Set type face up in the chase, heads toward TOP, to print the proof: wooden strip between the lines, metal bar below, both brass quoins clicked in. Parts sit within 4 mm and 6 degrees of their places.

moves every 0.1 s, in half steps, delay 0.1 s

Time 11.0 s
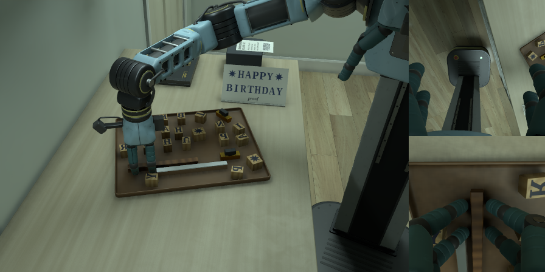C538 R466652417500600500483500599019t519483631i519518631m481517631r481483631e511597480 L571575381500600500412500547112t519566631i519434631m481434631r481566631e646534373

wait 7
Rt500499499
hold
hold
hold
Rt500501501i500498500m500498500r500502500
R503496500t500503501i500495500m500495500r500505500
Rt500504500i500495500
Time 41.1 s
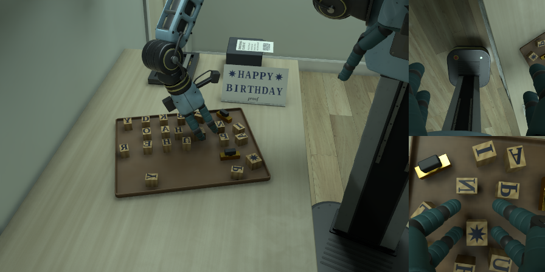C538 R501648448540591512528500404033t519475631i519525631m481525632r481475631e514543483 L571576381500600500412500547112t519566631i519434631m481434631r481566631e646534373

Rt500505500i500494500r500506500
Rt500503499i500495498m500494498r500505498
Rt500507498i500489496m500488496r500511496
Rt500501500i500499500m500498500r500502500
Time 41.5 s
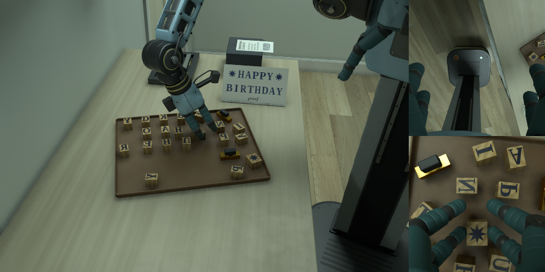C538 R501648448540591512528500404020t519481631i519517631m481519631r481480631e514543483 L571576381500600500412500547112t519566631i519434631m481434631r481566631e646534373

R503492500i500502501m500499500
R503480500i500505502r500502500
R503462500m500498499
R503440500m500497499r500503499
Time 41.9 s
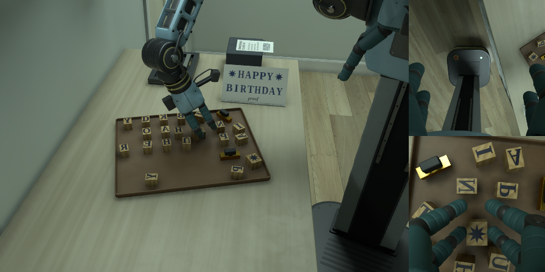C538 R501646448540591512528500404019t519482631i519517631m481520632r481480632e514543483 L571576381500600500412500547112t519566631i519434631m481434631r481566631e646534373

R498426518500494500500
R490422548500486500500r500504499
R482432589500474500500m500496499
R471452626500462500500r500504499
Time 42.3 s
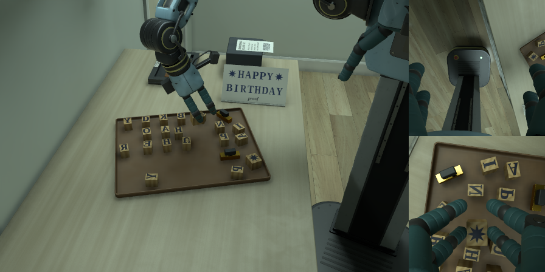C538 R499635452540591513532500405020t519482631i519518631m481520631r481480632e518537485 L571576381500600500412500547112t519566631i519434631m481434631r481566631e646534373

R464472655501452499500
R461486669501448499500r500505499
R459494676503446500500m500495499
R459496676503444500500
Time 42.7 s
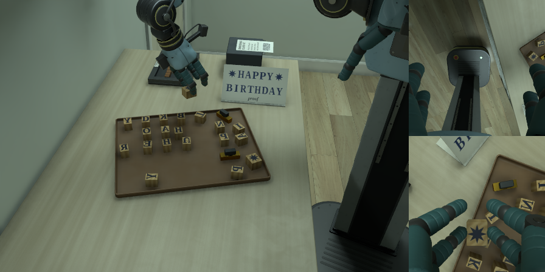C538 R493631475536591521554499416020t519482631i519518631m481520631r481481632e524532493 L571576382500600500412500547112t519566631i519434631m481434631r481566631e646534373

R458496677503444500500r500505498
R458496680504444502500
R458498680504444502500m500494498
R456498678504444502500
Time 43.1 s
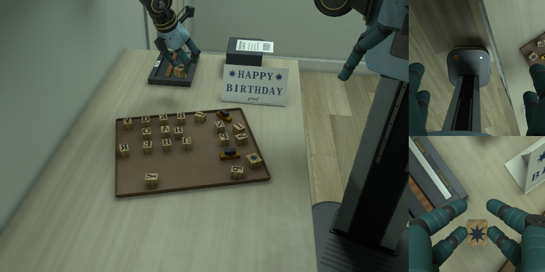C538 R486631503527591531576499435020t519482631i519518631m481520632r481481631e528531500 L571576381500600500412500547112t519566631i519434631m481434631r481566631e646534373

R456498678503444500500
R456498678503442500500r500506498
R456506678504442502500
R457518676504444502500m500494498
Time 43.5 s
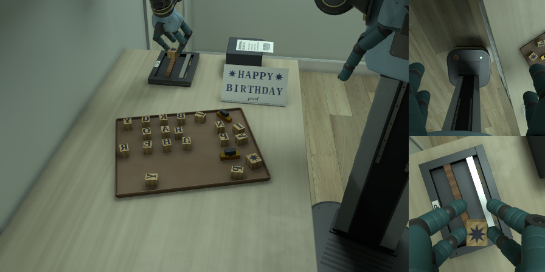C538 R479631531517591537592499460020t519482631i519518631m481519631r481481631e530533506 L571576381500600500412500547112t519566631i519434631m481434631r481566631e646534373

R463534650504452502500
R474546610504464502500
R484544565m500493498r500507498
R492528532503488503500
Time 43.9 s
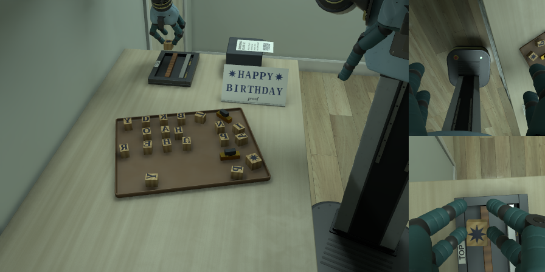C538 R473637553508591540599499483020t519482631i519518631m481519631r481481631e529541513 L571575382500600500412500547112t519566631i519434631m481434631r481566631e646534373

hold
hold
R503500503
Rr500508498
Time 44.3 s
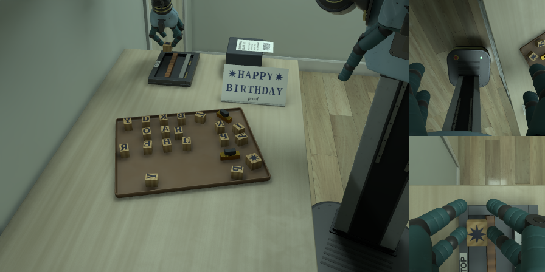C538 R472639555506591542599500487020t519482631i519518631m481519631r481481631e528544514 L571576381500600500412500547112t519566631i519434631m481434631r481566631e646534373

hold
Rm500492498
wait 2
R503500500500502500500
R503508500r500508498
R503518500
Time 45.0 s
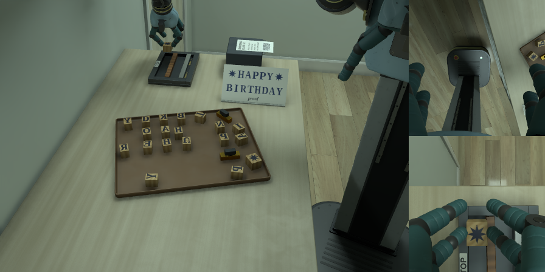C538 R472640555506591542599500486020t519482631i519518631m481519631r481481631e528544514 L571576381500600500412500547112t519566631i519434631m481434631r481566631e646534373

R503526503r500509498
R503530503m500491498
R503526503
R501518504
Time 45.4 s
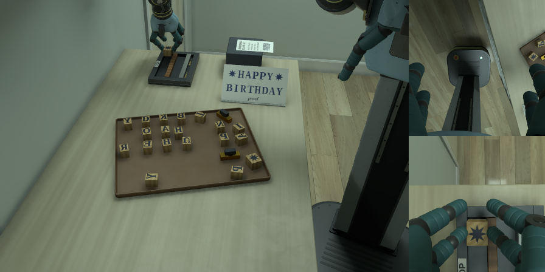C538 R472644556506591542599500486020t519482631i519518631m481519632r481481632e527546514 L571576381500600500412500547112t519566631i519434631m481434631r481566631e646534373

R501510504m500491497
hold
hold
Rm500491497
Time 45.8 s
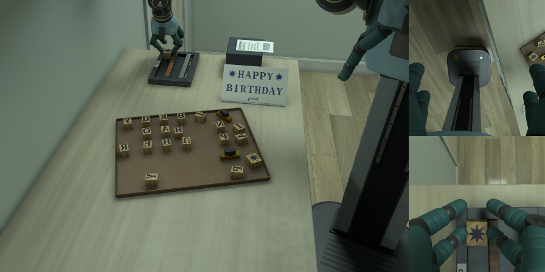C538 R472646556506591542599500486020t519482631i519518631m481519632r481481632e526548514 L571576381500600500412500547112t519566631i519434631m481434631r481566631e646534373

Rr500510497
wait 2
Rt500493500i500507500m500498497r500502497
Rm500499497r500501497
Rm500500497r500500497
Rm500501499r500500499
Rm500502500r500499500
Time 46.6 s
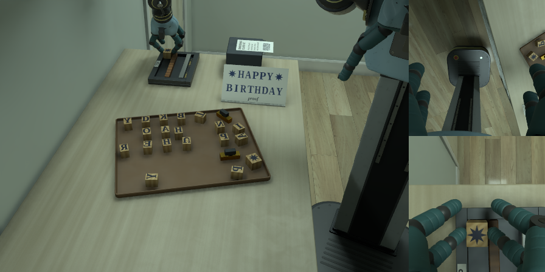C538 R472646556506591542599500486033t519475631i519525631m481520629r481480629e526548514 L571576381500600500412500547112t519566631i519434631m481434631r481566631e646534373

Rm500502500r500498500
Rm500503501r500497501
Rm500503502r500496502
R504492502
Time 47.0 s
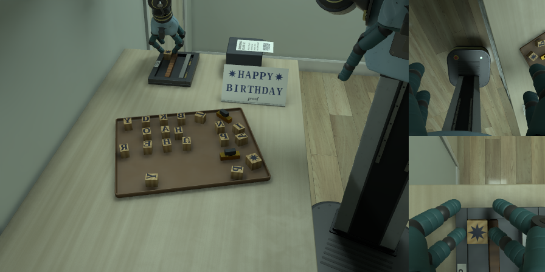C538 R472646556506591542599500486034t519475631i519525631m481522629r481478630e526548514 L571576381500600500412500547112t519566631i519434631m481434631r481566631e646534373

R504482502m500502501r500498501
R503468500
R503456500
R503444483500504500500
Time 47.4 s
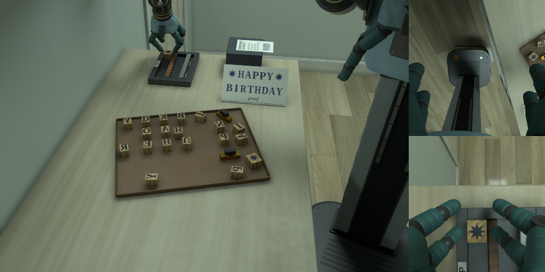C538 R472643556506591542599500486034t519475631i519525631m481525631r481475631e527545514 L571576381500600500412500547112t519566631i519434631m481434631r481566631e646534373

R506438453500514500500
R510444414500526500500e509460478
R514458374500538500500e498466469
R516476348500548500500e490478463
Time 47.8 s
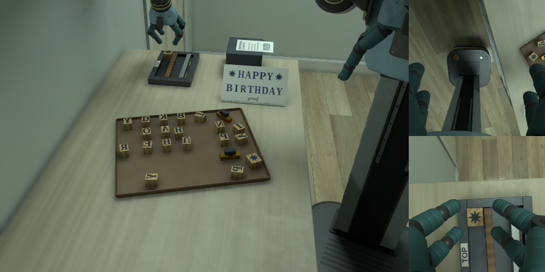C538 R472635550508591541598500480034t519475631i519525631m481525631r481475631e529540512 L571575382500600500412500547112t519566631i519434631m481434631r481566631e646534373

R518488335499552499500
R518496329499554499500
R519498328499554499500
R521500327499554499500
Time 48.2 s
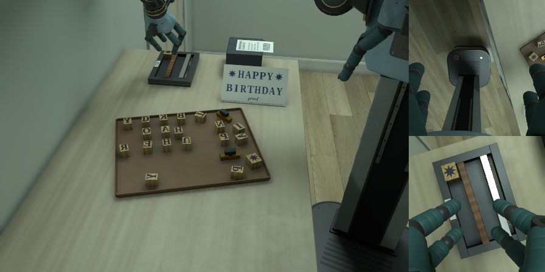C538 R475632522520590538588501452034t519475631i519525631m481525631r481475631e526537504 L571576381500600500412500547112t519566631i519434631m481434631r481566631e646535373

R521500327499554499500
R519500325497554500500
R519500325497554500500
R518502327497554500500
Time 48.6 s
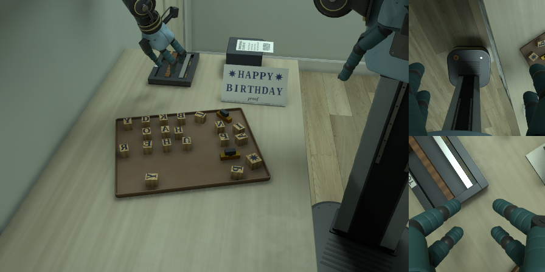C538 R477632498528590532573501432034t519475631i519525631m481525631r481475631e522538499 L571576381500600500412500547112t519566631i519434631m481434631r481566631e646535373

R518500327497554500500
R518500327497554500500
R518500327496554498500
R518510329496554498500
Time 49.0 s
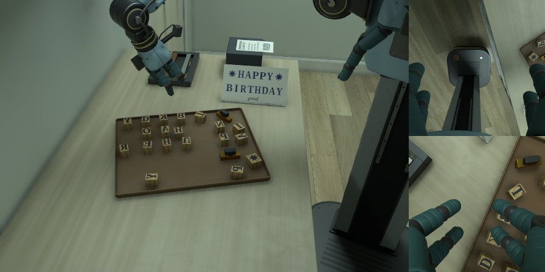C538 R479632471536591523551502414034t519475631i519525631m481525631r481475631e516543493 L571576381500600500412500547112t519566631i519434631m481434631r481566631e646535373

R516528334496554498500
R516544359497546500500
R512554398497534500500
R509550439
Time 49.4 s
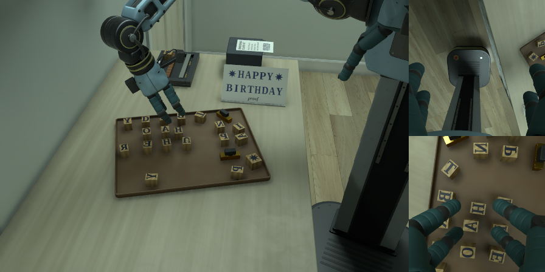C538 R481635444541590513526502403034t519475631i519525631m481525631r481475631e511550481 L571576381500600500412500547112t519566631i519434631m481434631r481566631e646535373

hold
R503516489496506501500
hold
hold
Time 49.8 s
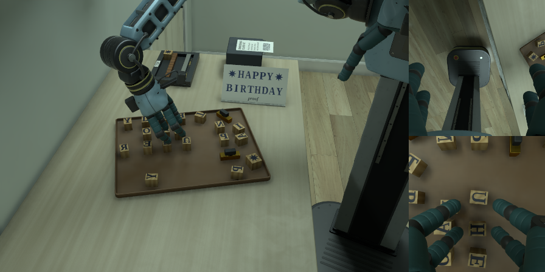C538 R482642437542591509518501402034t519475631i519525631m481525631r481475631e510553476 L571576381500600500412500547112t519566631i519434631m481434631r481566631e646534373

hold
hold
R501504501
R501512501
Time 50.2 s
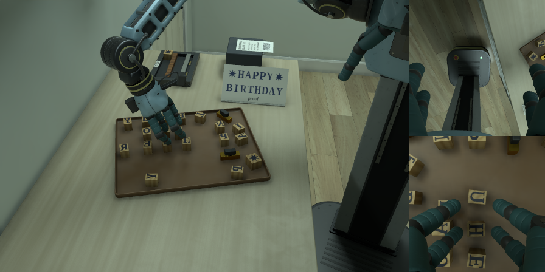C538 R482642436542591507517500401034t519475631i519525631m481525631r481475631e510554476 L571576381500600500412500547112t519566631i519434631m481434631r481566631e646535373

R503522503
R503526503
R503526503
R501520501
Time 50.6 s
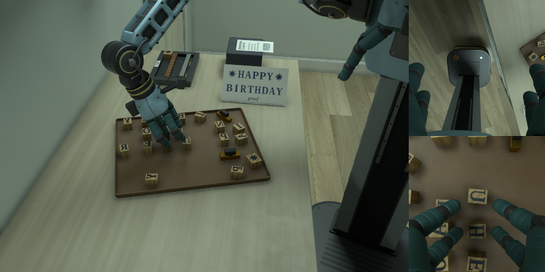C538 R482645436542591507517500401034t519475631i519525631m481525631r481475631e509555475 L571576381500600500412500547112t519566631i519434631m481434631r481566631e646535373

hold
hold
hold
hold
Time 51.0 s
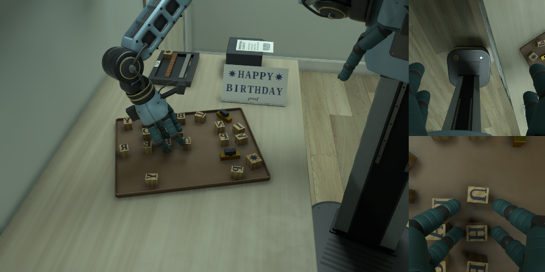C538 R482648437542591507517500401034t519475631i519525631m481525631r481475631e509557474 L571576381500600500412500547112t519566631i519434631m481434631r481566631e646535373

hold
hold
hold
R506496500
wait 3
R501498501
hold
hold
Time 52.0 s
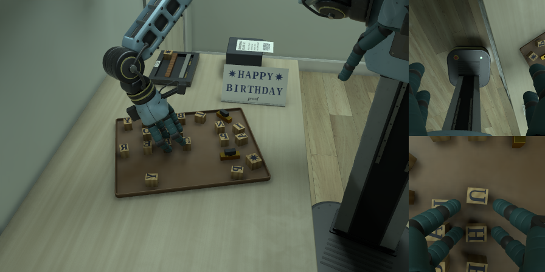C538 R482648436542591507517500401034t519475631i519525631m481525631r481475631e509556475 L571576381500600500412500547112t519566631i519434631m481434631r481566631e646535373

Rt500505500i500494500m500495500r500505500
hold
Rt500505500m500495500r500505500
Rt500502499i500497499m500497499r500503499
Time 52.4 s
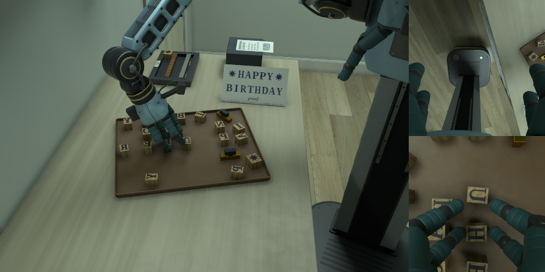C538 R482648436542591507517500401025t519479631i519521631m481521631r481479631e509556474 L571576381500600500412500547112t519566631i519434631m481434631r481566631e646535373

Rt500506498i500490497m500490497r500510497
Rt500511496i500483493m500483493r500518493
R504492502t500513495i500480491m500478491r500522491
R504480502t500508497i500487494m500480492r500520492
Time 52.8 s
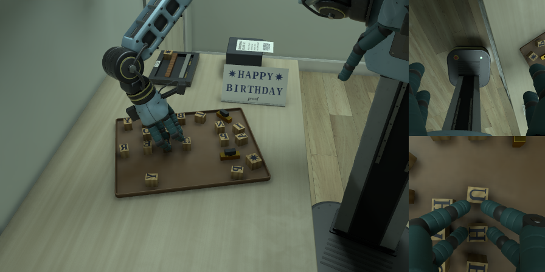C538 R482648436542591507517500401004t519488628i519509627m481519630r481482630e509556474 L571576381500600500412500547112t519566631i519434631m481434631r481566631e646535373

R504462502t500492504i500513505m500500501r500500501
R503440500
R501426518500494500500t500492503i500513505m500499501
R498420551500484500500
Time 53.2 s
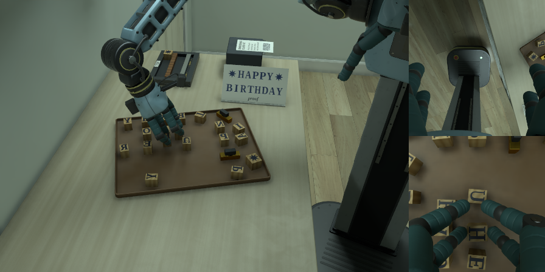C538 R482642436541591507517500402015t519484631i519514630m481520631r481480632e509554476 L571576381500600500412500547112t519566631i519434631m481434631r481566631e646535373

R496430592500472500500m500497500
R493450633501458499500r500503499
R491472662501448499500
R490486677503442500500m500497499
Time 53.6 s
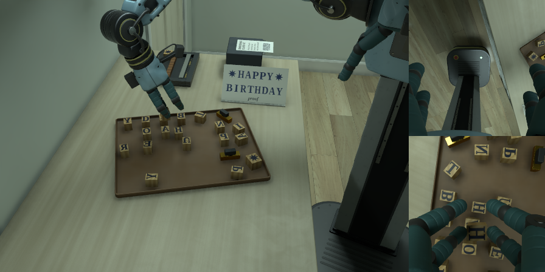C538 R480631451539591513532499405020t519482631i519518631m481520632r481480632e512549486 L571576381500600500412500547112t519566631i519434631m481434631r481566631e646535373

R492494684503440500500m500496499r500503499
R490496685503440500500
R490498688504440499500r500504499
R489498689504438499500
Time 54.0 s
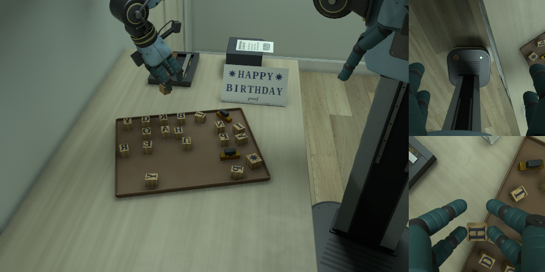C538 R478631479533591524560499420020t519482631i519518631m481520632r481480632e518543497 L571576381500600500412500547112t519566631i519434631m481434631r481566631e646535373

R489498689504438499500m500495498
R487496688503438500500
R486496689503438500500r500505498
R486496689503438500500
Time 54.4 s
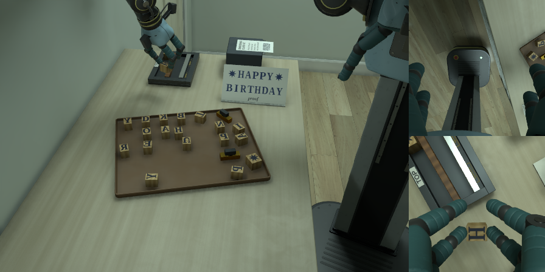C538 R475631509524591534583499444020t519482631i519518631m481519631r481480632e524539504 L571576381500600500412500547112t519566631i519434631m481434631r481566631e646535373

R484502688504438502500
R485516685503440503500m500495498
R488532660504448502500r500506498
R494544616503462500500r500506499
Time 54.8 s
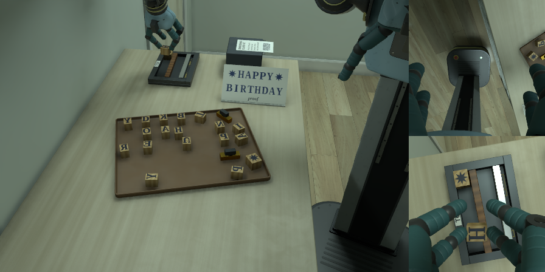C538 R472633538512591539596499473020t519482631i519518631m481519631r481481631e529538510 L571576381500600500412500547112t519566631i519434631m481434631r481566631e646535373

R497542569503476500500m500494498
R499528534
hold
Rr500507498
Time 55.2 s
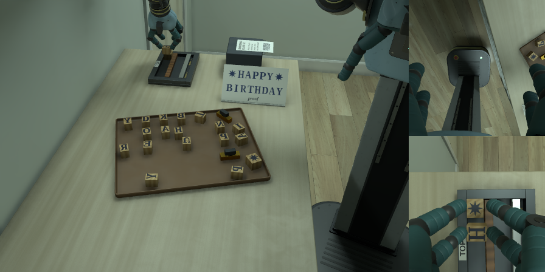C538 R471639549507591541599499486020t519482631i519518631m481519631r481481631e529543514 L571576381500600500412500547112t519566631i519434631m481434631r481566631e646535373

R503500503501498501500m500494499
hold
R501498501m500493499
Rr500507498
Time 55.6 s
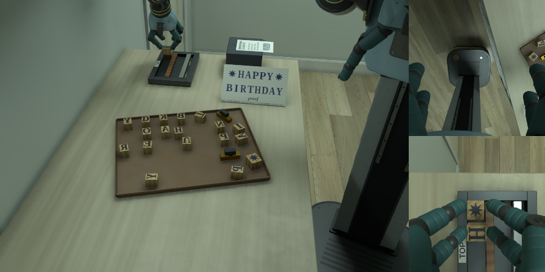C538 R471639549506591542599500487020t519482631i519518631m481519631r481481631e528543513 L571576381500600500412500547112t519566631i519434631m481434631r481566631e646535373

Rm500493498
hold
R503500500
R503502500500502500500r500508497
R503508500m500492497
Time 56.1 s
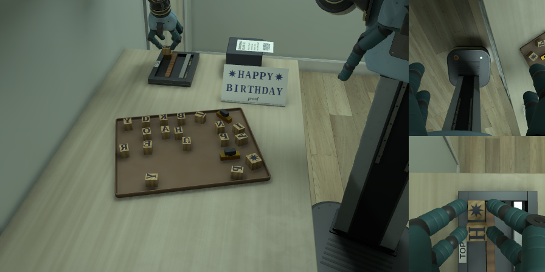C538 R471639549506591542599500487020t519482631i519518631m481519632r481481631e528543513 L571576381500600500412500547112t519566631i519434631m481434631r481566631e646535373

R503518500
R503526500
R501530501
R501526504
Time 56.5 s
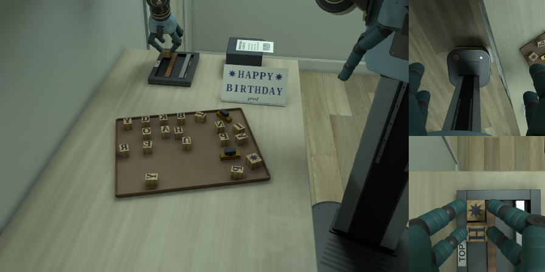C538 R471643549506591542599499486020t519482631i519518631m481519631r481481631e527545513 L571576381500600500412500547112t519566631i519434631m481434631r481566631e646535373

R501518504
R501510504r500509497
hold
hold
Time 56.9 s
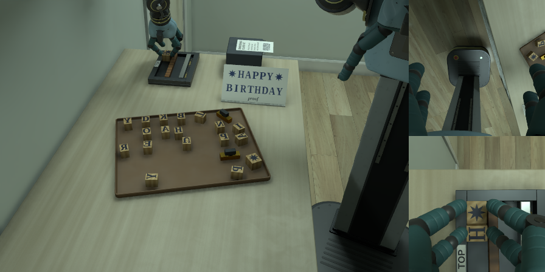C538 R471645550506591542599500486020t519482631i519518631m481519631r481481631e526547513 L571576381500600500412500547112t519566631i519434631m481434631r481566631e646535373

Rm500491497
Rr500509498
hold
hold
hold
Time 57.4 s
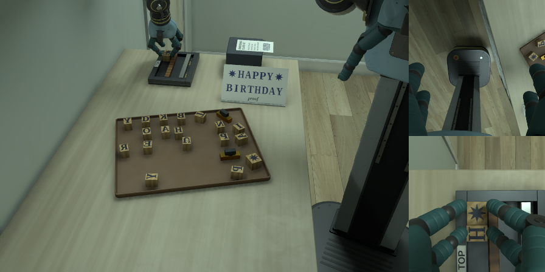C538 R471646550506591542599500486020t519482631i519518631m481519631r481481631e526547513 L571576381500600500412500547112t519566631i519434631m481434631r481566631e646535373

Rt500493500i500507500m500499498r500502498
Rm500500498r500501498
Rm500501498r500500498
Rm500501499r500499499
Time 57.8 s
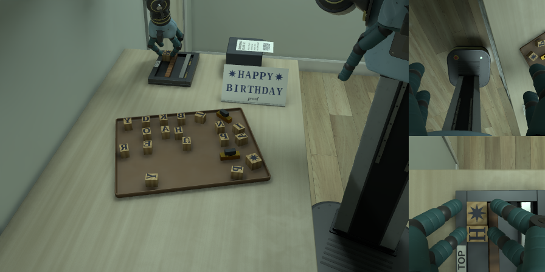C538 R471646550506591542599500486032t519476631i519523631m481520630r481480630e526547513 L571576381500600500412500547112t519566631i519434631m481434631r481566631e646535373

Rm500501500r500498499
Rm500502501r500497500
Rm500503501r500496501
Rm500503501
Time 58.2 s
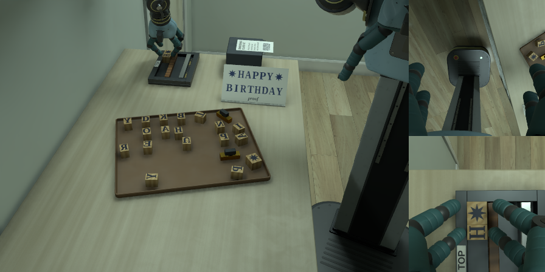C538 R471646550506591542599500486034t519475631i519525631m481522630r481478630e526547513 L571576381500600500412500547112t519566631i519434631m481434631r481566631e646535373

R503494500
R503484500m500502501
R503468500
R503454500
R505444485500508503500
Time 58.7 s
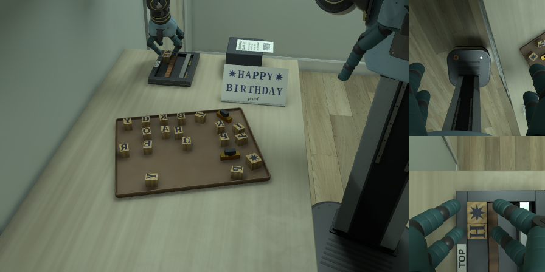C538 R471644550506591542599500486034t519475631i519525631m481525631r481476631e527546513 L571576381500600500412500547112t519566631i519434631m481434631r481566631e646535373

R507438455500518503500
R511446418500532500500
R513458383500544500500e494478473
R516476356499554499500
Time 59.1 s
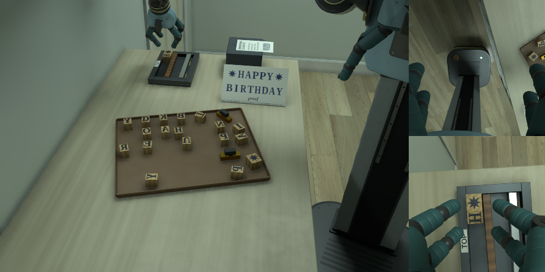C538 R472634542510591541597501476034t519475631i519525631m481525631r481476631e529539510 L571575382500600500412500547112t519566631i519434631m481434631r481566631e646535373

R516488342499558499500
R518496338499560499500
R518500335499562499500
R518500335499562499500
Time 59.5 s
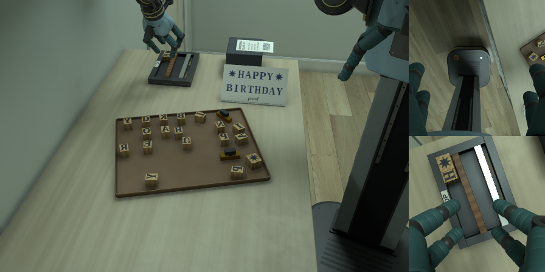C538 R474632521520591537587501451034t519475631i519525631m481525631r481476631e526538506 L571576381500600500412500547112t519566631i519434631m481434631r481566631e646535373

R519500334497562500500
R519500336497562500500
R518500335497562500500
R518500335499562499500
